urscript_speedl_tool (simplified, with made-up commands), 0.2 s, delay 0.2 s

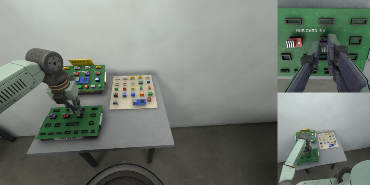R -277 449 325, 0 100 0, 100 0 6, 12. Base. Camera 528, 0 72 69, 100 0 0

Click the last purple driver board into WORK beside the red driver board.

speedl(in_tool([0.000, -0.003, 0.028, 0.00, 0.00, 0.00]), a=5)
rq_move(254)
set_base([0.000, 0.000, 0.00])
